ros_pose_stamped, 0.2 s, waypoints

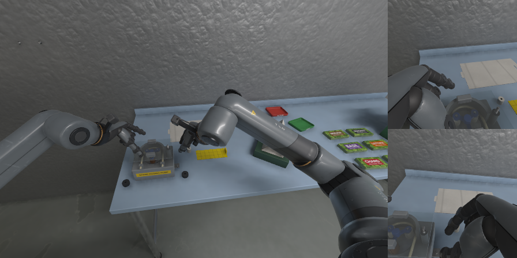R 522 -81 1015, 16 46 -87, 91 -41 -6, 10, tips 17 26 123, 25 62 124, 6 44 75, -13 40 66. L 573 66 1013, -5 -57 -82, -100 -1 7, 64, tips 17 9 123, 29 -101 125, 6 -43 75, -13 -40 66. Base. Head -14 39. Camera 134 -21 1405, 75 -19 -63, -25 -97 0
right_pose: {position: {x: 0.5219, y: -0.0808, z: 1.0149}, orientation: {x: -0.818, y: -0.518, z: -0.195, w: 0.157}}
right_gripper: {position: 0.0099}
right_thumb: {thumb_x: 0.0171, thumb_y: 0.0264, thumb_z: 0.1233}
right_index: {index_x: 0.0249, index_y: 0.0619, index_z: 0.1243}
right_middle: {middle_x: 0.0056, middle_y: 0.0438, middle_z: 0.0749}
right_ring: {ring_x: -0.0131, ring_y: 0.0404, ring_z: 0.0662}
left_pose: {position: {x: 0.5730, y: 0.0664, z: 1.0130}, orientation: {x: 0.686, y: -0.664, z: 0.188, w: 0.230}}
left_gripper: {position: 0.0643}
left_thumb: {thumb_x: 0.0165, thumb_y: 0.0085, thumb_z: 0.1232}
left_index: {index_x: 0.0286, index_y: -0.1011, index_z: 0.1251}
left_middle: {middle_x: 0.0056, middle_y: -0.0434, middle_z: 0.0747}
left_ring: {ring_x: -0.0131, ring_y: -0.0404, ring_z: 0.0664}
base: {forward: 0.0000, left: 0.0000, turn_left: 0.000}
head: {pan: -0.248, tilt: 0.682}

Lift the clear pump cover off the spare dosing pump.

right_pose: {position: {x: 0.5132, y: -0.0727, z: 1.0150}, orientation: {x: -0.856, y: -0.448, z: -0.210, w: 0.151}}
right_gripper: {position: 0.0106}
right_thumb: {thumb_x: 0.0171, thumb_y: 0.0272, thumb_z: 0.1238}
right_index: {index_x: 0.0258, index_y: 0.0657, index_z: 0.1249}
right_middle: {middle_x: 0.0056, middle_y: 0.0438, middle_z: 0.0750}
right_ring: {ring_x: -0.0131, ring_y: 0.0404, ring_z: 0.0672}
left_pose: {position: {x: 0.5810, y: 0.0538, z: 1.0089}, orientation: {x: 0.673, y: -0.677, z: 0.191, w: 0.230}}
left_thumb: {thumb_x: 0.0166, thumb_y: 0.0088, thumb_z: 0.1235}
left_index: {index_x: 0.0288, index_y: -0.1011, index_z: 0.1252}
left_middle: {middle_x: 0.0056, middle_y: -0.0434, middle_z: 0.0748}
left_ring: {ring_x: -0.0132, ring_y: -0.0404, ring_z: 0.0665}
head: {pan: -0.247, tilt: 0.682}
